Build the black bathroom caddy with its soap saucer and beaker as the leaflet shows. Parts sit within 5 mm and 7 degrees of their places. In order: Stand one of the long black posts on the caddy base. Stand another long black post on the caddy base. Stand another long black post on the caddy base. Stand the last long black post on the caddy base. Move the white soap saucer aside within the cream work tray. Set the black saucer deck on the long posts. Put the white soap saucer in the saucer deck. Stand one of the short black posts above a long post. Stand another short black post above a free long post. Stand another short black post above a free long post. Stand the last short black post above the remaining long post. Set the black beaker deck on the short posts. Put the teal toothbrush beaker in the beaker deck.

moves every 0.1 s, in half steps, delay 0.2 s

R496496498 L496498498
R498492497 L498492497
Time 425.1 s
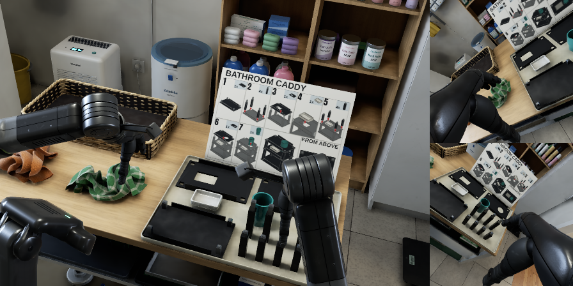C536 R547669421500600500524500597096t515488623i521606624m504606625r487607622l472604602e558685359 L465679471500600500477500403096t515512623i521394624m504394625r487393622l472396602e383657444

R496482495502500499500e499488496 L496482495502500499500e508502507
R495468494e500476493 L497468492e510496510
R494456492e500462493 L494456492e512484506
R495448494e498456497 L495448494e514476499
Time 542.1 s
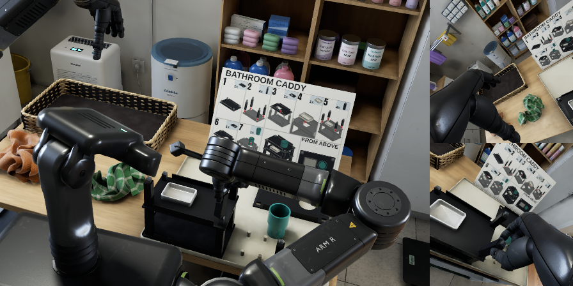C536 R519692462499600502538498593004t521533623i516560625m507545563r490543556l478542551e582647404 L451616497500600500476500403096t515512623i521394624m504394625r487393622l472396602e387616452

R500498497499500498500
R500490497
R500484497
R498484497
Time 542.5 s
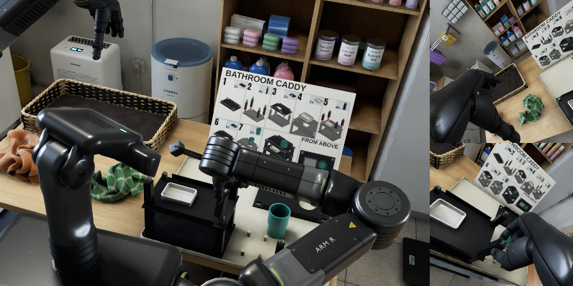C536 R519692462500600501538499593004t518534623i516560625m507545563r490543556l478542551e582647404 L451616497500600500476500403096t515512623i521394624m504394625r487393622l472396602e387616452

Rt501537481i509458474
hold
hold
hold
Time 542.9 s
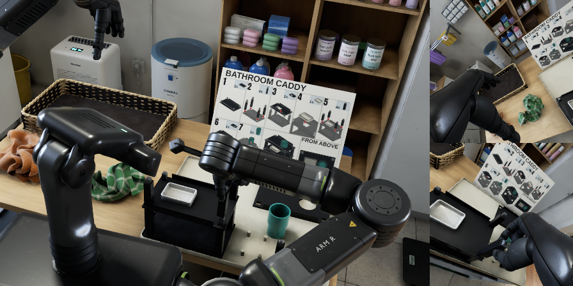C536 R519690462500600502538499593004t513534623i516561625m507545563r490543556l478542551e582646404 L451616497500600500476500403096t515512623i521394624m504394625r487393622l472396602e387616452

R499500498502496499500
R498504497506486495500t511536481
R499508496506484495500
R499510496505490496500t515536481
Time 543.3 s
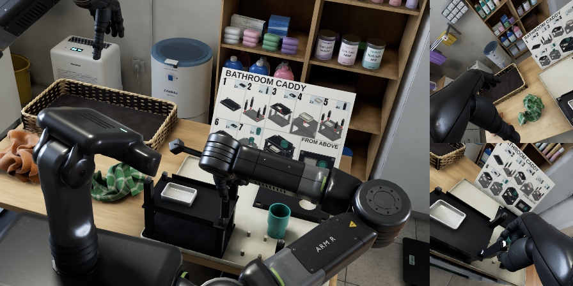C536 R519691462501600503534497594002t506535622i517560625m507545563r490543556l478542551e582647403 L451616497500600500476500403096t515512623i521394624m504394625r487393622l472396602e387616452

R498510497
R499510498
R499512498t515536481
R500516497
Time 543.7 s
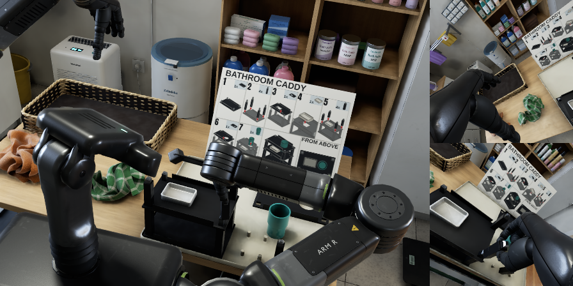C536 R519693462502600506530494595003t507535622i517560625m507545563r490543556l478542551e583648402 L451616497500600500476500403096t515512623i521394624m504394625r487393622l472396602e387616452

R499498498500500500500t516536481i508459475
hold
Rt516537481
hold
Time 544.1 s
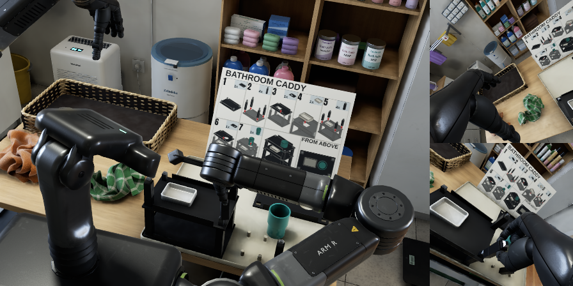C536 R519693462502600506530493595004t511534623i516560625m507545563r490543556l478542551e583648402 L451616497500600500476500403096t515512623i521394624m504394625r487393622l472396602e387616452

hold
hold
R499486496498500501500
R500478497t501537480
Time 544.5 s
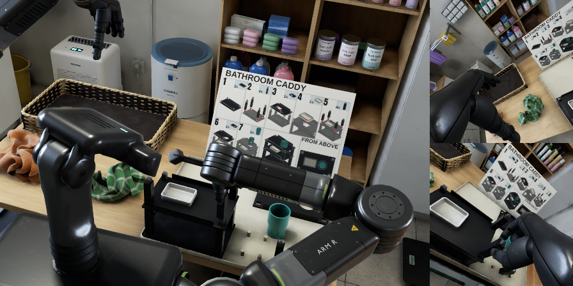C536 R519693462502600506530494595004t521534623i516560625m507545563r490543556l478542551e583648402 L451616497500600500476500403096t515512623i521394624m504394625r487393622l472396602e387616452

R499482498
hold
hold
Rt498537481
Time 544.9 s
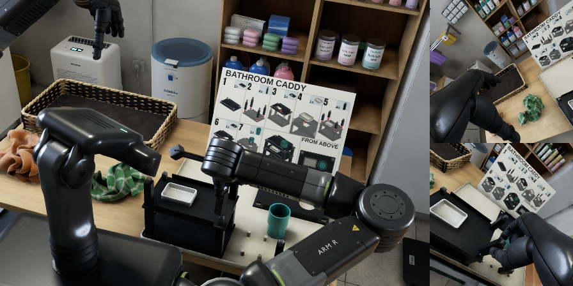C536 R519690462502600505530495595003t523534623i516560625m507545563r490543556l478542551e583647402 L451616497500600500476500403096t515512623i521394624m504394625r487393622l472396602e387616452

hold
hold
Rt497536480i509459474
R500498497
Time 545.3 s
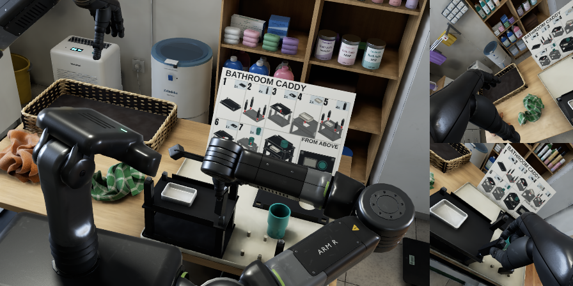C536 R519690462502600505530495595004t522534623i516560625m507545563r490543556l478542551e583647402 L451616497500600500476500403096t515512623i521394624m504394625r487393622l472396602e387616452

hold
hold
R499498496
hold
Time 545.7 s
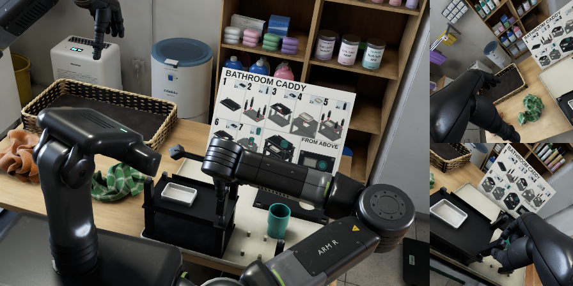C536 R519690462502600505530495595004t519534623i516560625m507545563r490543556l478542551e583647402 L451616497500600500476500403096t515512623i521394624m504394625r487393622l472396602e387616452

hold
R499500498499494498500
R500502500496480495500
R502506499495478494500
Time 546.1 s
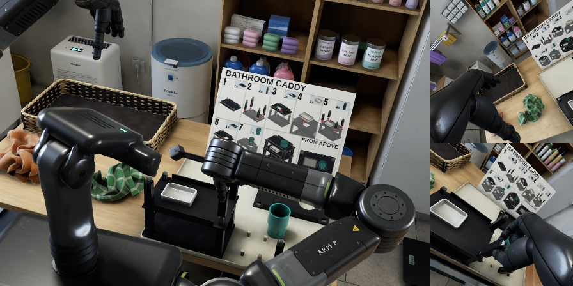C536 R519691461502600505528495596004t515534623i516560625m507545563r490543556l478542551e583647402 L451616497500600500476500403096t515512623i521394624m504394625r487393622l472396602e387616452

R502508499498486497500
R499510498
R498510497
R498510497
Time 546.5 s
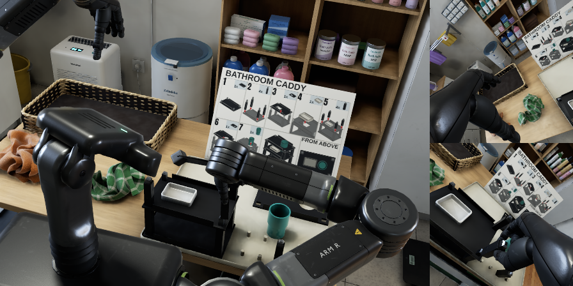C536 R520693462504600503518496598004t512534623i516560625m507545563r490543556l478542551e584649400 L451616497500600500476500403096t515512623i521394624m504394625r487393622l472396602e387616452

R499514496t509537481
R500518497
R499498498
Rt511537481
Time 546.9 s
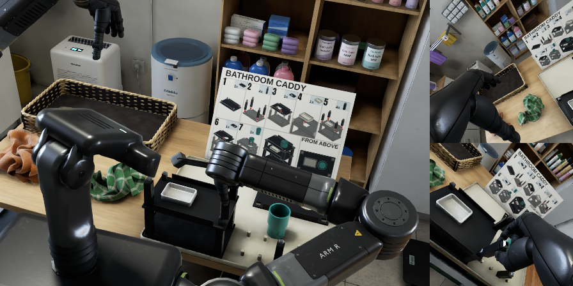C536 R520693462504600504518495598004t511534623i516560625m507545563r490543556l478542551e584649400 L451616497500600500476500403096t515512623i521394624m504394625r487393622l472396602e387616452

hold
hold
hold
hold
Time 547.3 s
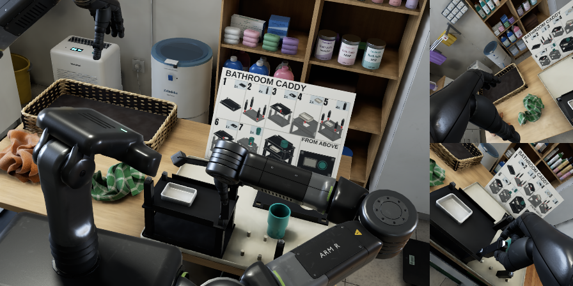C536 R520693462504600503518496598004t512533623i516560625m507545563r490543556l478542551e584649400 L451616497500600500476500403096t515512623i521394624m504394625r487393622l472396602e387616452

R500490497
R500484497
R499484498t511538480i509460475
hold
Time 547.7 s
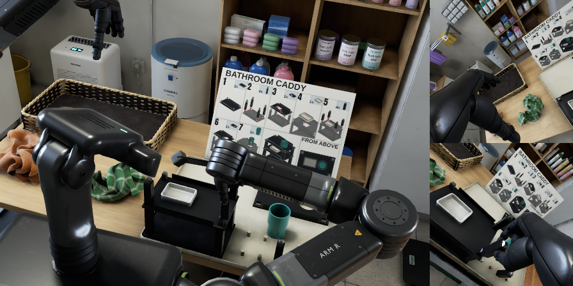C536 R520692461504600503518497598004t512533623i516560625m507545563r490543556l478542551e584649400 L451616497500600500476500403096t515512623i521394624m504394625r487393622l472396602e387616452

hold
hold
R497496500498510501500t502536482i508463478
R497496500500522503500t500529487i507468484m500500499
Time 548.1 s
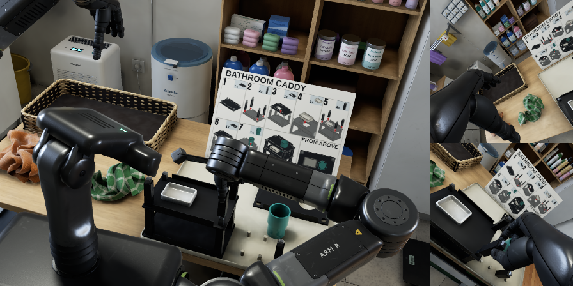C536 R520691462504600503518496598004t520533624i516560625m507545563r490543556l478542551e584648400 L451616497500600500476500403096t515512623i521394624m504394625r487393622l472396602e387616452

R494496499500526503500t498525490i505472487
R496496498501524502500t498522492i505475489
R497496500501514502500t497520493i504477490
Rt498519493i504478491
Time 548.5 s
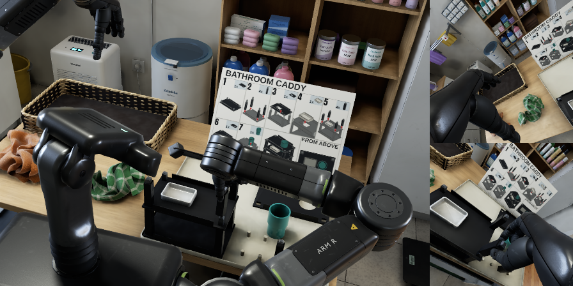C536 R519690462503600502533497594005t519532624i516559625m507545562r490543556l478542551e582647404 L451616497500600500476500403096t515512623i521394624m504394625r487393622l472396602e387616452

Rt499519494i503480492
Rt502518494
Rt505517495
Ri500482493
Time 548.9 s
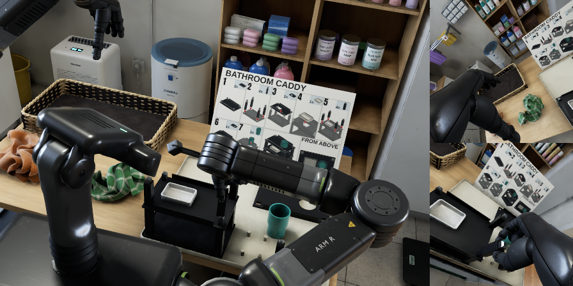C536 R519690462502600502535497593006t514531624i519559625m507545562r490543556l478542551e581647405 L451616497500600500476500403096t515512623i521394624m504394625r487393622l472396602e387616452

Rt505517495i500483493
hold
Ri503484494
Rt501518494
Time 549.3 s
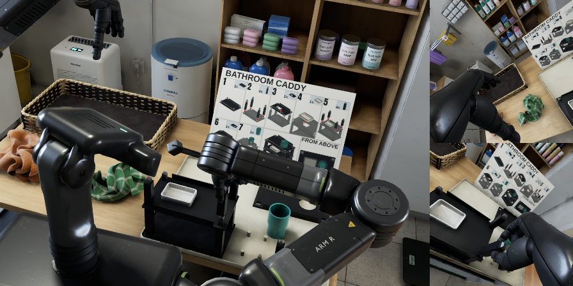C536 R519690462502600502535497594007t517530624i516559625m507545562r490543556l478542551e581647405 L451616497500600500476500403096t515512623i521394624m504394625r487393622l472396602e387616452

hold
hold
hold
hold
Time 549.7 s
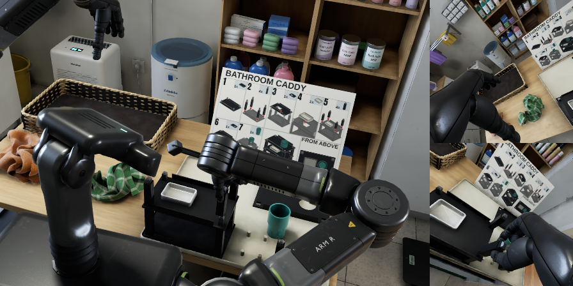C536 R519690462502600502535497594006t517531624i517559625m507545562r490543556l478542551e581647405 L451616497500600500476500403096t515512623i521394624m504394625r487393622l472396602e387616452

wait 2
R499500498497498500500
R500504500493492498500
R501508502492486496500
R502510499493488498500
R502510499
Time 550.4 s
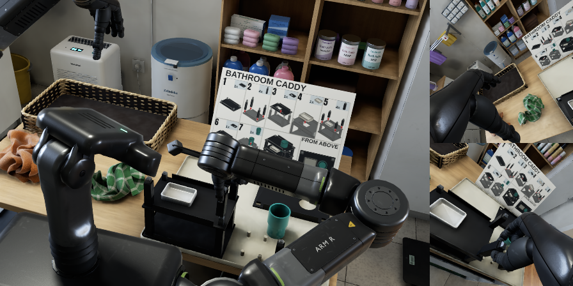C536 R519691462503600500533499594006t517531624i517559625m507545562r490543556l478542551e581647405 L451616497500600500476500403096t515512623i521394624m504394625r487393622l472396602e387616452

R500510497
R499510498
R498510497
R498510497
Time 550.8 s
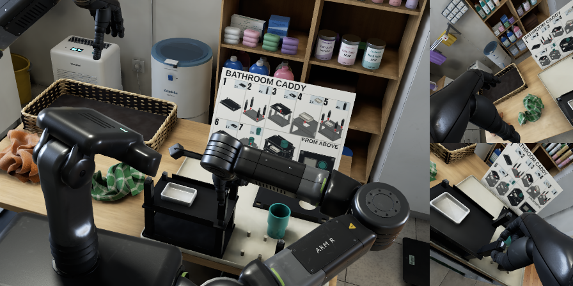C536 R519694462504600497528502596006t517531624i517559625m507545562r490543556l478542551e582649404 L451616497500600500476500403096t515512623i521394624m504394625r487393622l472396602e387616452

R499510498
R499508498
R499508498
R499510498
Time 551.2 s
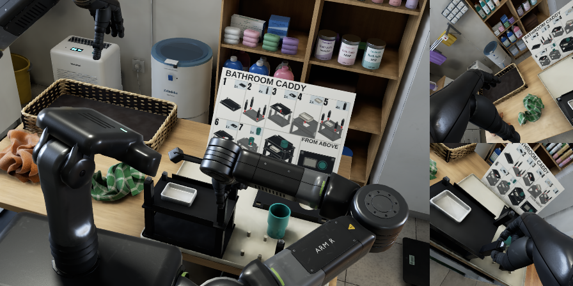C536 R519696462504600497528502596006t517531624i517559625m507545562r490543556l478542551e582650404 L451616497500600500476500403096t515512623i521394624m504394625r487393622l472396602e387616452

R499512498e502500499
R499510496t500517494i502484494
R499506496
hold
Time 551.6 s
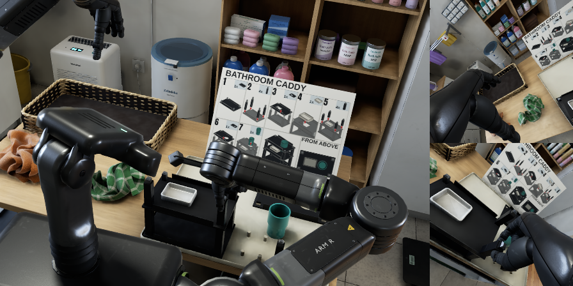C536 R519699462504600497528502596006t517531624i517559625m507545562r490543556l478542551e582651404 L451616497500600500476500403096t515512623i521394624m504394625r487393622l472396602e387616452

R499500498
hold
hold
Rt500512497i501489496
R499498498t500504499i500497499
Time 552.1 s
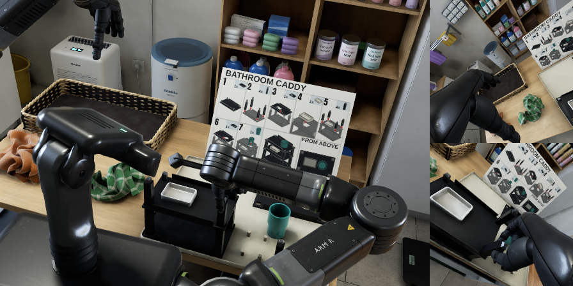C536 R519699462504600497528501596007t516531624i516559625m507545562r490543556l478542551e582651405 L451616497500600500476500403096t515512623i521394624m504394625r487393622l472396602e387616452

R499496498t500499500i500501500
Rt500499500i500501500
R500494497t500498500i500501500
R500490497t500498500i500502500
R499470498t500494500i500508500m500500502r500499502l500499501
R503452498t500493500i500509500m500500504r500498504l500498504
R528462494t499495500m500498509r500497505l501497504
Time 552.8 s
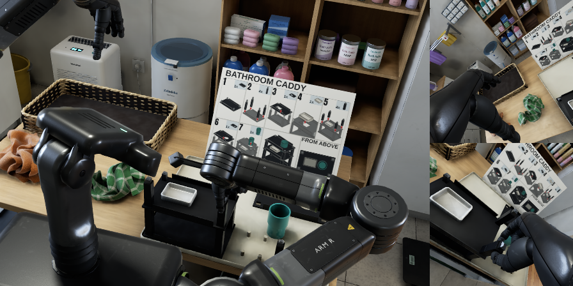C536 R519698462504600497528502596011t516528624i516562625m507545562r490543556l478542551e582651404 L451616497500600500476500403096t515512623i521394624m504394625r487393622l472396602e387616452

R557488489501502502500t499498500i499504500r500499506l501499505
R580524486502502503500m499499506r500500504
R592552485m499500504r500501503l500500503
R593568484501500502500m500500502r500500502e539540409
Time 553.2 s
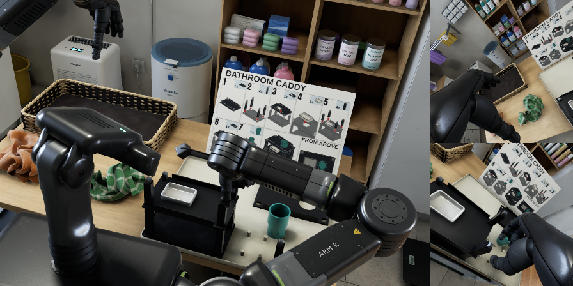C536 R527693461503600498529501596021t515521624i515571625m507543571r490541562l479539556e588651395 L451616497500600500476500403096t515512623i521394624m504394625r487393622l472396602e386616452

R592568485502502503500m500501501l500500502e530536408
R589566484r500499501e524532410
R582562485r500499501e517526421
R559558488501500502500m500500501
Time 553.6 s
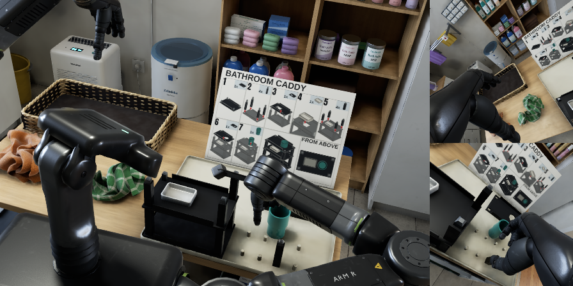C536 R544705459501600499529501596021t515521624i515572625m506543573r490541565l478539558e593657381 L451616497500600500476500403096t515512623i521394624m504394625r487393622l472396602e387616452

R531548494
R512528499
hold
R497498500
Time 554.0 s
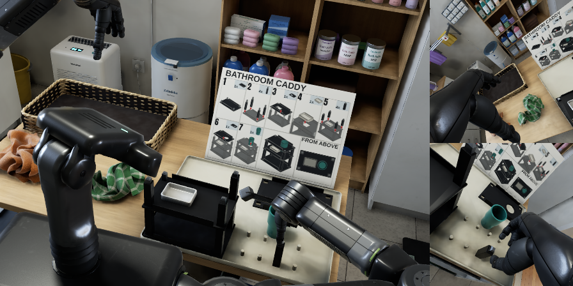C536 R557718457500600499530501595021t515521624i515572625m506543574r490540566l478540559e596662369 L451616497500600500476500403096t515512623i521394624m504394625r487393622l472396602e386616452

hold
hold
hold
hold
R496496501
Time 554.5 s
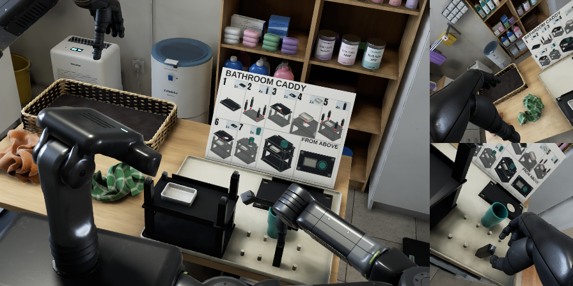C536 R557718457500600500530500595021t515521624i515572625m506543574r490540566l478540559e596662369 L451616497500600500476500403096t515512623i521394624m504394625r487393622l472396602e386616452

hold
hold
hold
R499520498502500499500
R499540498
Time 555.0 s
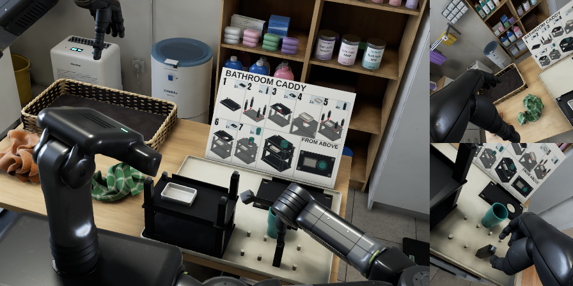C536 R557718457500600500530501595021t515521624i515572625m506543574r490540566l478540559e596662369 L451616497500600500476500403096t515512623i521394624m504394625r487393622l472396602e386616452

R499550498
R498542501
R499526498
hold
